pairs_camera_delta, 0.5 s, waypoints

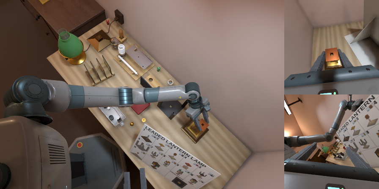R -32 361 819, -8 -95 30, 48 23 85, 128. L 343 170 1001, 40 72 57, -74 62 -26, 53. Base. Camera 1927, 3 -35 -94

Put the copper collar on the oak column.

R: position x=-1 y=+0 z=+0 rotation rx=+0.0 ry=+0.1 rz=+0.0 | L: position x=+1 y=+8 z=+24 rotation rx=+0.1 ry=+0.1 rz=-0.2 grip=-10 | base forward=+0 left=+0 turn_left=+0.0
